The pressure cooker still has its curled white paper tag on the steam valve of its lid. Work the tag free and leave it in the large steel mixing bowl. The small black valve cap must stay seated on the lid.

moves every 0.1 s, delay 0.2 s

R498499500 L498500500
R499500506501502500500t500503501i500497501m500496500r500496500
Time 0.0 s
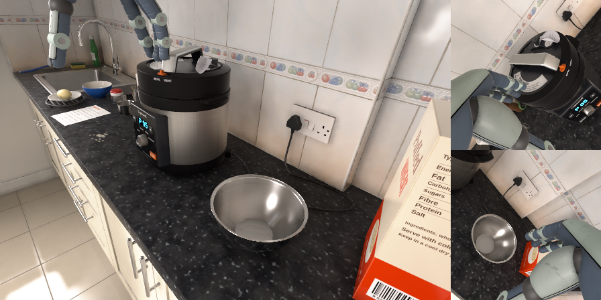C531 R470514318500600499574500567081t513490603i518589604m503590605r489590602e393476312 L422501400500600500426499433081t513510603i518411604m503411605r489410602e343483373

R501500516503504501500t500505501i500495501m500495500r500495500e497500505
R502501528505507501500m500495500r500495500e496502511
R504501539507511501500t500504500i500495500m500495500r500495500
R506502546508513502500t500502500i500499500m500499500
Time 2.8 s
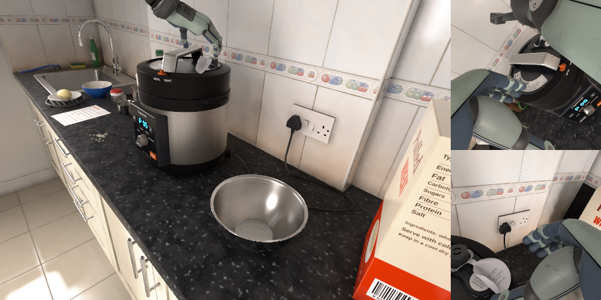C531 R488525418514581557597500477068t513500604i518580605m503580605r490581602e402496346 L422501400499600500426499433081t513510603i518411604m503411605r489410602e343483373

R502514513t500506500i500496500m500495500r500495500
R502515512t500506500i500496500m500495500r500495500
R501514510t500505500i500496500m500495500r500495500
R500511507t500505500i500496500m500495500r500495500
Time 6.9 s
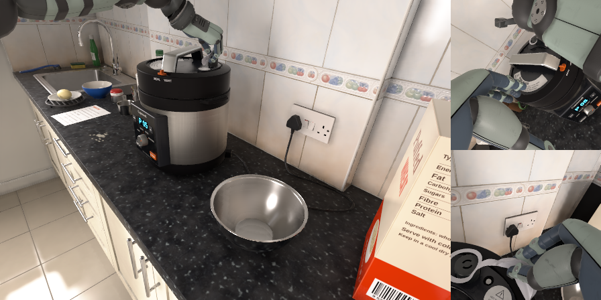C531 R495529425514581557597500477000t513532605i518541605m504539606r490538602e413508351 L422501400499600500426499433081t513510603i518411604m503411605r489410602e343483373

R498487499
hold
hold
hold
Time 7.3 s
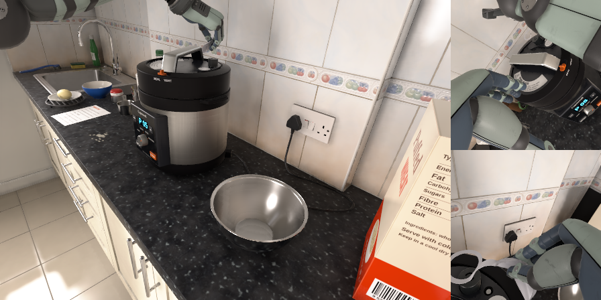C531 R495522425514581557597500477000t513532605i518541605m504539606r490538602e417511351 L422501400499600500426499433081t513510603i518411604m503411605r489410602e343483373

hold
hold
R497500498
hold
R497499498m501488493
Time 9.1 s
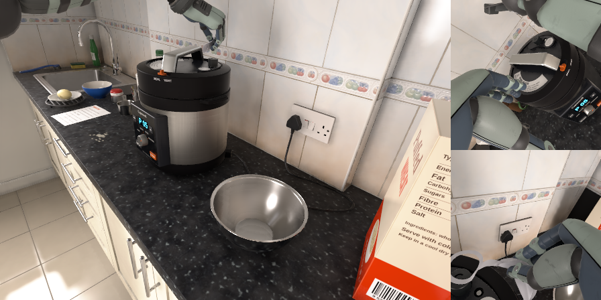C531 R497522419514582555597499476000t513532605i518541605m503538606r490538602e414503346 L422501400499600499426499433081t513510603i518411604m503411605r489410602e343483373

R518513453495501500500
R518519455495500500500
R516524459495500500500
R515530461494501500500
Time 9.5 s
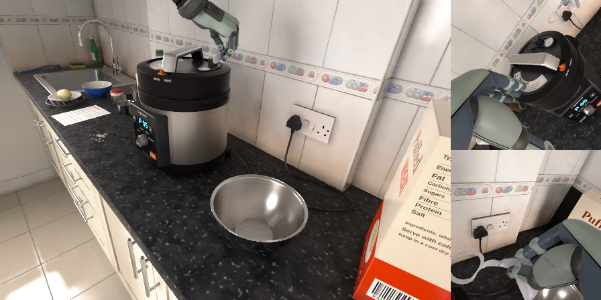C531 R505527398514586549597498475000t513532605i518541605m503538606r490538602e412495339 L422501400499600500426499433081t513510603i518411604m503411605r489410602e343483373

R513534464494501500500e506503499
R512537466495501500500e508506501
R511539468496500500500e510507501
R511540470495500500500e513509501
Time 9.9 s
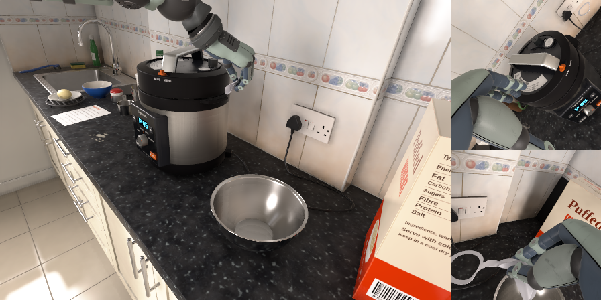C531 R512541381514589542597497475000t513532605i518541605m503538606r490538602e414495337 L422501400499600500426499433081t513510603i518411604m503411605r489410602e343483373

R511541470495501500500
R511541470495501500500
R511540470495500500500
R511539470495500500500
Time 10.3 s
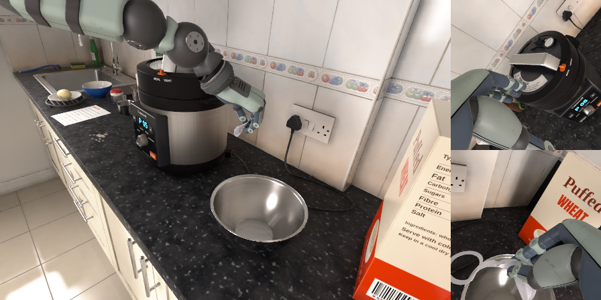C531 R518559368514592536596495474000t513532605i518541605m503538606r490538602e420499337 L422501400499600500426499433081t513510603i518411604m503411605r489410602e343483373

R510536473496501499500
R507530478497501499500
R504520484497500500500
R501510491
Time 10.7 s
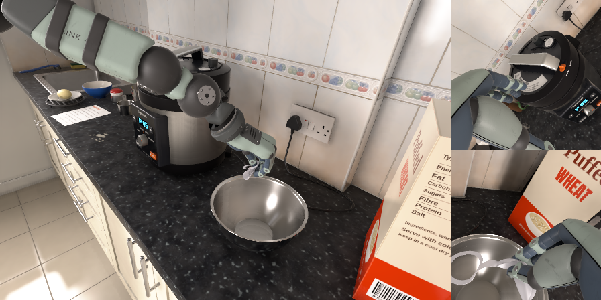C531 R523577355514594530596494474000t513532605i518541605m503538606r490538602e427505336 L422501400499600500426499433081t513510603i518411604m503411605r489410602e343483373

R499502498
hold
hold
hold
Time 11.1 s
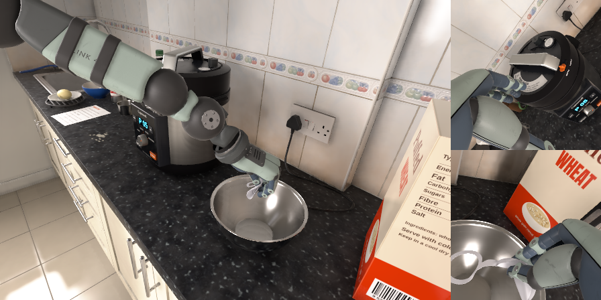C531 R524581352514595528596493474000t513532605i518541605m503538605r490538602e429507335 L422501400499600500426499433081t513510603i518411604m503411605r489410602e343483373

hold
R499498501
R500498501
R499498501
hold
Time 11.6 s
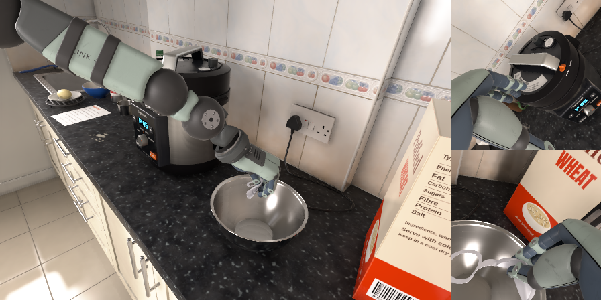C531 R525581352514595528596493474000t513532605i518541605m503538605r490538602e429507335 L422501400499600500426499433081t513510603i518411604m503411605r489410602e343483373

hold
R498507500
R499516501
R500526501
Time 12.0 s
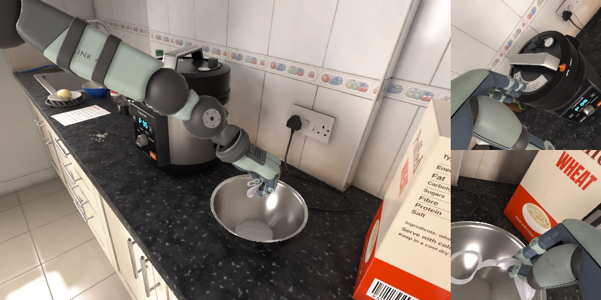C531 R525582353514595528596493474000t513532605i518541605m503538605r490538602e429507336 L422501400499600500426499433081t513510603i518411604m503411605r489410602e343483373

R500532502
R500537502
R500538502e511529508
R500534502
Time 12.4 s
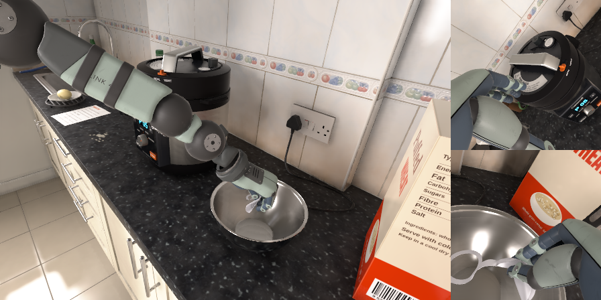C531 R525596353514595528596494474000t513532605i518541605m503538605r490538602e433516337 L422501400499600500426499433081t513510603i518411604m503411605r489410602e343483373

R499529502
R499520501
R498512501
R498505500
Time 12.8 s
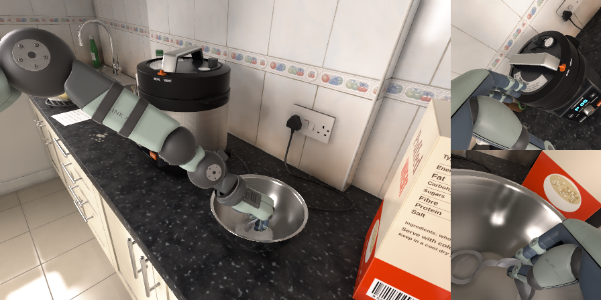C531 R526609354514595528596494474000t513532605i518541605m503538605r490538602e437525339 L422501400499600500426499433081t513510603i518411604m503411605r489410602e343483373

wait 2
Rt505535480i497478488m501490494r500500501
Rt502521492i499493497m500504500r498512504
Rt500486503i501524504m499531504r497529505
Rt500461499i501542501m500546501r500544501
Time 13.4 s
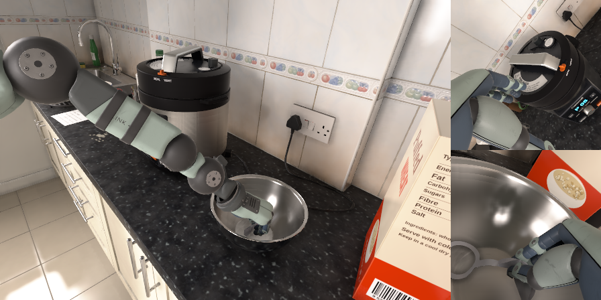C531 R526611354514595528596493474000t513532605i518541605m504538606r489539602e437526339 L422501400499600500426499433081t513510603i518411604m503411605r489410602e343483373

Rt500453497i500547497m500545498r499540497
Rt500466496i499530496m501527496r502525495
Rt500486496r502511497
Rt500496499i499503499r502504498
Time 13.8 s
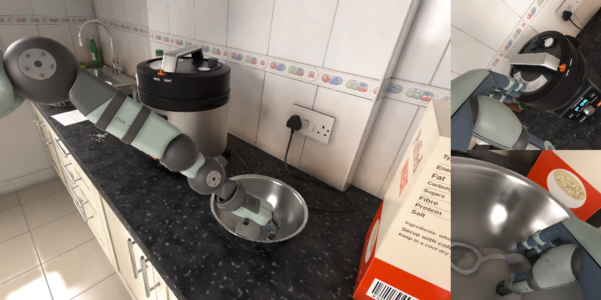C531 R526611354514595528596493474074t513497605i519582606m503583607r487583605e437526339 L422501400499600500426499433081t513510603i518411604m503411605r489410602e343483373

R499498500
hold
R498497500
R498496500
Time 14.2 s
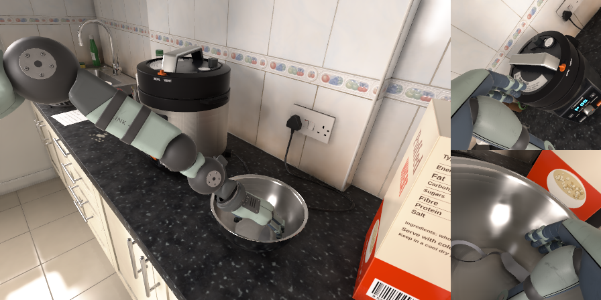C531 R526611354514595528596493474081t513489603i518589604m504590605r489590602e437526339 L422501400499600500426499433081t513510603i518411604m503411605r489410602e343483373

R498493500
R498487500
R498479500
R498468500
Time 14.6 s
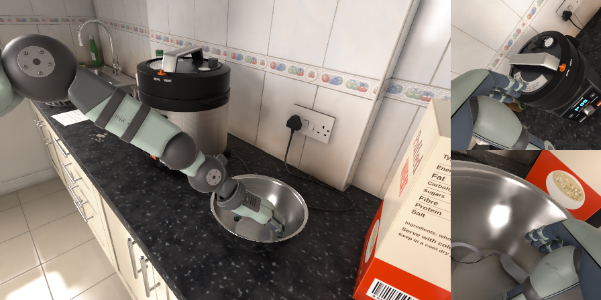C531 R526609354514595528596493474081t513489603i518589604m504590605r489590602e436524339 L422501400499600500426499433081t513510603i518411604m503411605r489410602e343483373

R497458500
R494452498
R491450497
R488453496
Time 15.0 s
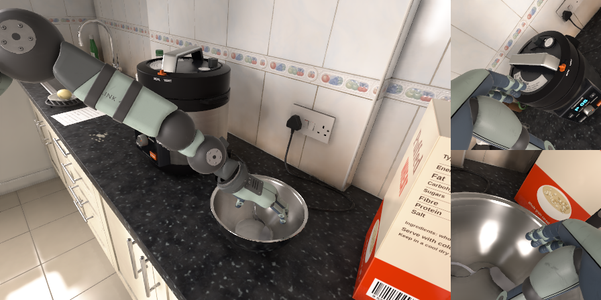C531 R526594354514595528596493474081t513489603i518589604m504590605r489590602e432513337 L422501400499600500426499433081t513510603i518411604m503411605r489410602e343483373

R486456495e481475496
R487465496e484482498
R490475497
R494487498
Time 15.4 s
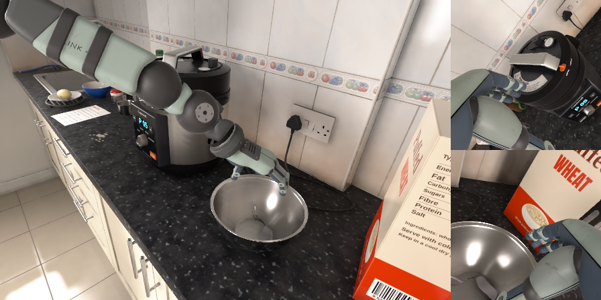C531 R521574352515595528596493474081t513489603i518589604m504590605r489590602e423501335 L422501400499600500426499433081t513510603i518411604m503411605r489410602e343483373

hold
hold
hold
hold
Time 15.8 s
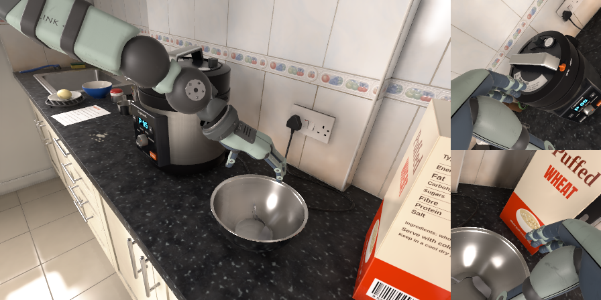C531 R519570352514595528596493474081t513489603i518589604m504590605r489590602e422499335 L422501400499600500426499433081t513510603i518411604m503411605r489410602e343483373

hold
hold
hold
hold
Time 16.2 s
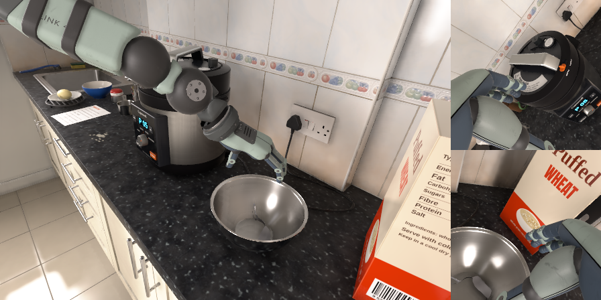C531 R519570352514595528596493474081t513489603i518589604m504590605r489590602e422499335 L422501400499600500426499433081t513510603i518411604m503411605r489410602e343483373

hold
hold
hold
hold
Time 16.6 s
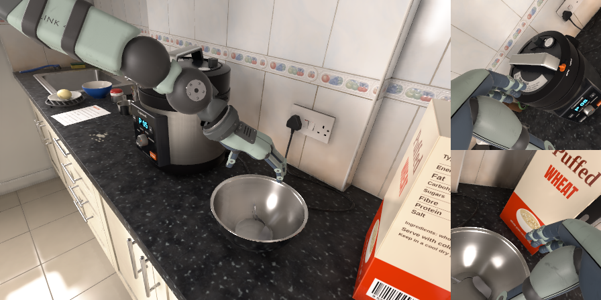C531 R519570352514595528596493474081t513489603i518589604m504590605r489590602e422499335 L422501400499600500426499433081t513510603i518411604m503411605r489410602e343483373

done
